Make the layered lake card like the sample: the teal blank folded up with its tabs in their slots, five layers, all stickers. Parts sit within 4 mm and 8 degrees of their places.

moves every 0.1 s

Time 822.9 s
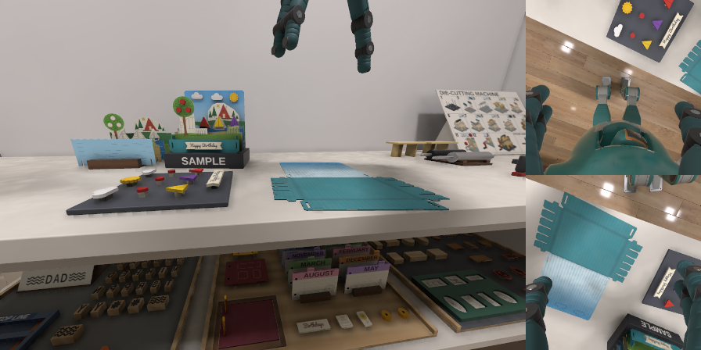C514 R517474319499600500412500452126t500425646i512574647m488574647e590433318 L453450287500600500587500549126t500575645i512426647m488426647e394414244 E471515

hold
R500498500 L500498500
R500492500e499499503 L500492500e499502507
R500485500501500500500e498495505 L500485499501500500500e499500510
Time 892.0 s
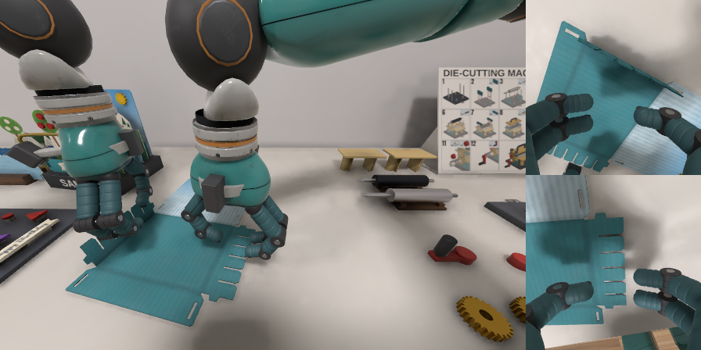C530 R484553295495600501598505478037t500473629i512526631m488527630e558476309 L447548305503600499480501598037t500528630i512474630m488473630e388480256 E485530

hold
hold
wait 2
L500499500
R500499500
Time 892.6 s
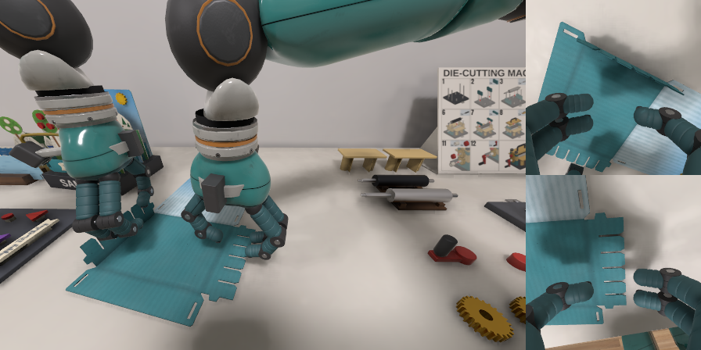C530 R484553295496600501598505478037t500473629i512526631m488527630e558476309 L447548305503600499480501598037t500528630i512474630m488473630e388480256 E485530

hold
hold
hold
L500501500501514501500
L501502500501527502500
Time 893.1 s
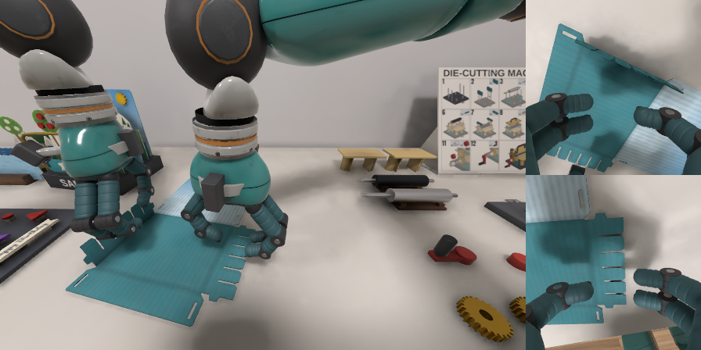C530 R484552295496600501598505478037t500473629i512526631m488527630e558476309 L447548305503600499488501599037t500528630i512474630m488473630e388480256 E485530

L502503500501528502500
L502503500501522502500e503496504
L501502500500513501500
hold
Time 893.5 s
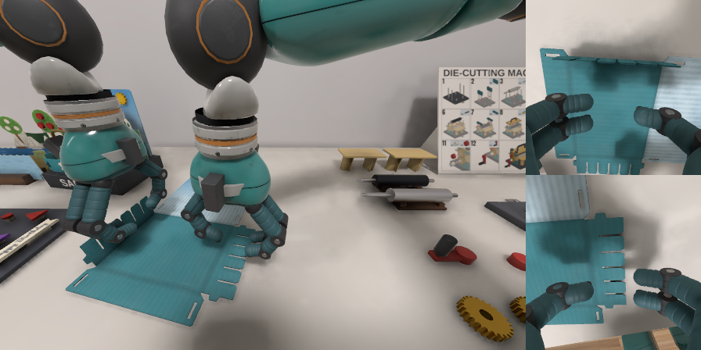C530 R484552295496600501598505478037t500473629i512526631m488527630e558476309 L447549305500600500521500598037t500528630i512474630m488473630e389479258 E485530

hold
R499508502500499501500 L498511497501499500500
R499516504 L497522496501498500500
R499518503500499500500 L498528496500498500500
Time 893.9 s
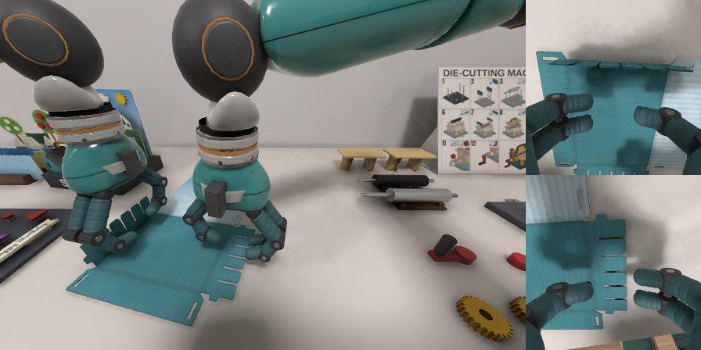C530 R484556296495600501598505479037t500473629i512526631m488527630e558478309 L447554304500600500520500598037t500528630i512474630m488473630e389481257 E485530

R499514502 L499527498500498500500
R499512501500499500500 L499523499
R499510501 L500516500
R497506501 L500511500
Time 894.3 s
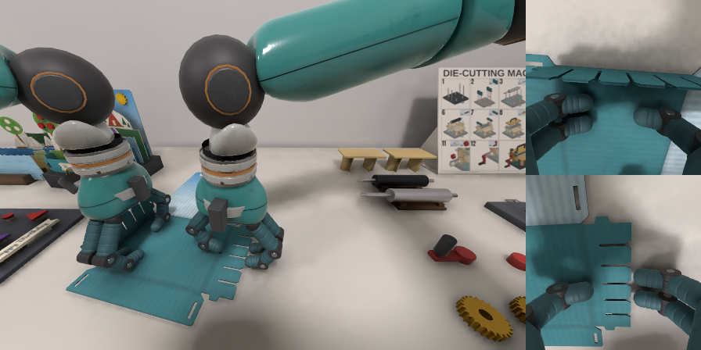C530 R483561296495600501598505481037t500473629i512526631m488527630e557481309 L446562304500600501519500598037t500527629i512473629m488473629e389486257 E485530

R495504502
R493501503 Li500501502m500501502
R493500503 Li500501503m500501503
R492500503 Lt500500502
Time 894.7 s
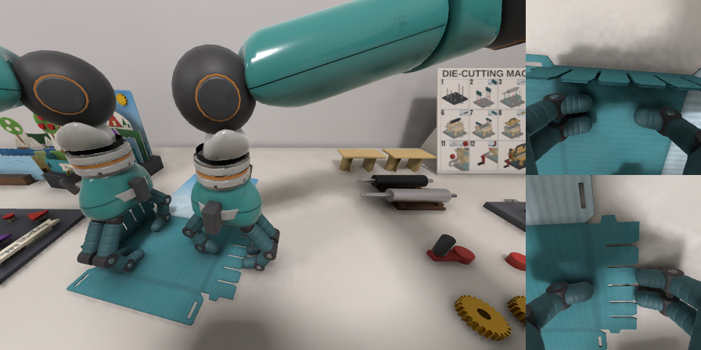C530 R481562297495600501598505480039t500473629i512529630m488529630e555482309 L446562304500600500519500598038t500528628i512473629m488473629e389486257 E485530

R492500503501500502500 Lt500498501i500500502m500500502
R493498502502500506500i500496500m500496500 Lt500496500i500501501m500502501
R496495502502500511500i500494500m500494500 Lt500493499i500503500m500504500
R497494502503500515500i500492499m500492499 Lt500493499i500504500
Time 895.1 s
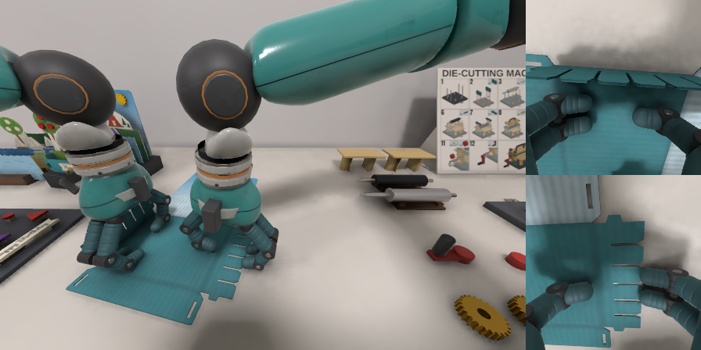C530 R480561297489599502597512480042t500472629i512532632m488532632e558482309 L446562304500600500519500598035t500525628i512473628m488474628e389486257 E485530

R497494502504500518500i500491499m500491499
R496493502504499518500i500490498m500490498 Lt500498500
R496493502503499516500i500490498m500490498 Lt500501501i500501502
R495492502503500516500i500490497m500490497 Lt500503502m500500502
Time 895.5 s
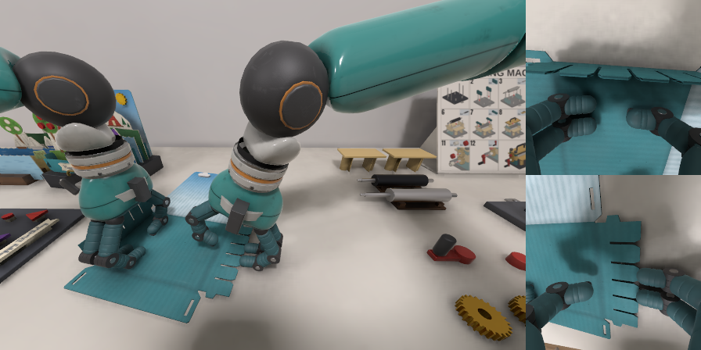C530 R480558297466594507592535482039t500472629i512529632m488529632e572484307 L446562304500600500519500598026t500520626i512477627m488478627e389486257 E485530

R496493501503500516500i500491497m500491497 Lt500504503i500499503
R496493500503500516500i500491497 Lt500505503i500498503m500498503
R496493500503500515500m500492498 Li500497503m500497503
R496493501503500515500 Lt500505503
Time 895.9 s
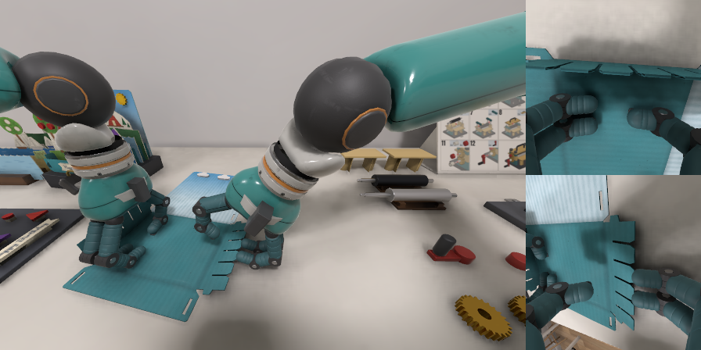C530 R480556297447584511582554483034t500473630i512524629m488524629e583488303 L446562304500600500519500598026t500521626i512478627m488478627e389486257 E485530

R496494501503499515500 Lt500505503m500496503
R496495500503499514500i500497500m500497501 Li500496503
R496496500502500511500i500500501m500500502
R496495501501500507500i500502502m500502502 Lt500505503
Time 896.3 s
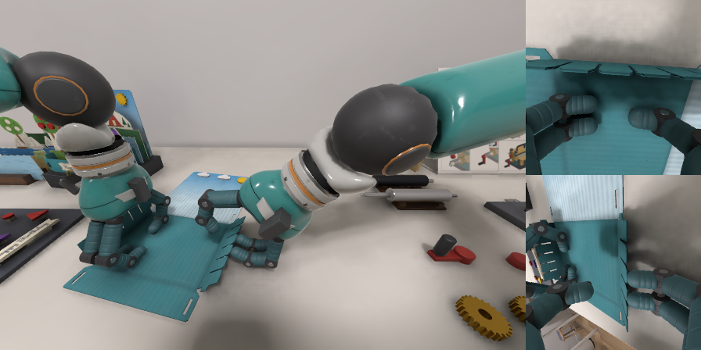C530 R480553297432572513571569486031t500473630i512520628m488521629e592492298 L446562304500600501519500598027t500522626i512478627m488478627e389486257 E485530

R497494502501500502500t500502500i500501502m500500501
R496498502500500498500m500500501
R495501501499500495500t500502500
R494501502498500493500t500504499i500499500m500498500
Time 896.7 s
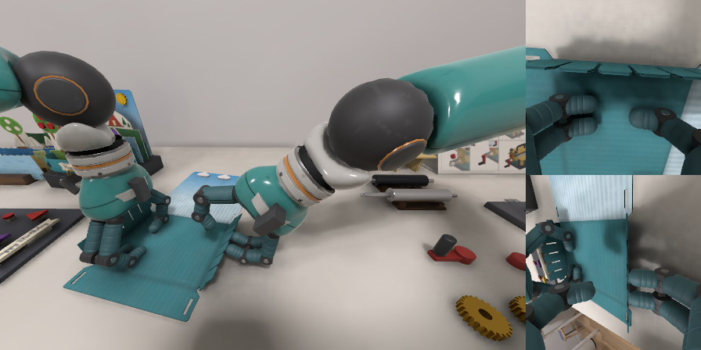C530 R478552297433573513572568486030t500474630i512522630m488522631e590491299 L446562304500600501519499598028t500523627i512478627m488478627e389486257 E485530

R491498503498500492500t500505500i500497500m500499500
R489498503498500493500t500504499i500497499m500497499
R489499503499500493500t500507497i500494498m500494497
R489500503499500493500t500511494i500490496m500489495
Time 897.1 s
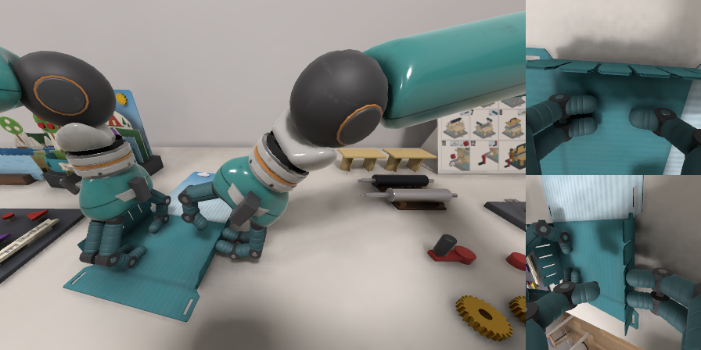C530 R474551298442580512579560485022t500480628i512519630m488519630e580488304 L446562304500600501519499598028t500523627i512478627m488478627e389486257 E485530

R489500503498500493500t500512493i500490495m500489495
R490502503498500493500t500506497i500494497m500494498
R490504503499500493500t500503501i500496500m500496500
R489505503499500492500t500500503i500499502m500498502
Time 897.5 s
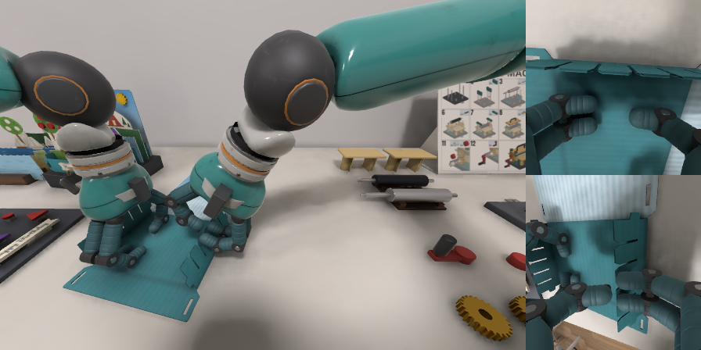C530 R470552299450586510585551484003t500490624i512510626m488510626e571485307 L446562304500600501519499598028t500523627i512478627m488478627e389486257 E485530

R488506503498500492500t500499503i500500502m500500502
R489507502498500493500t500494505i500505504m500506505
R490509502499500493500m500508504
R492511502499501493500m500508504
